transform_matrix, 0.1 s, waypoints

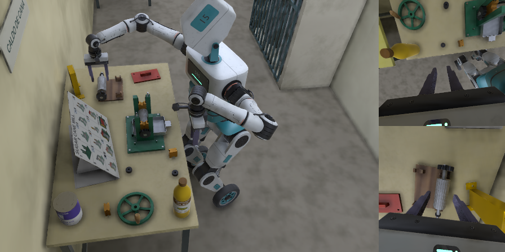R 524 -465 904, 0 0 -100, 94 -35 0, 74. L 359 330 1085, 0 0 -100, -35 -94 0, 32. Base. Camera 919 1160 2251, -36 -57 -73, -86 50 4
right matrix: 0.350 0.937 0.000 0.524 0.937 -0.350 0.001 -0.465 0.001 0.000 -1.000 0.904; gripper: 0.074
left matrix: 0.937 -0.348 0.001 0.359 -0.348 -0.937 -0.002 0.330 0.001 0.002 -1.000 1.085; gripper: 0.032
base: 0.000 0.000 0.000

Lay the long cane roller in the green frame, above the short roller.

right matrix: 0.350 0.937 0.000 0.524 0.937 -0.350 0.001 -0.465 0.001 0.000 -1.000 0.896
left matrix: 0.938 -0.347 0.001 0.360 -0.347 -0.938 -0.003 0.330 0.002 0.002 -1.000 1.086; gripper: 0.033
base: 0.000 0.000 -0.001
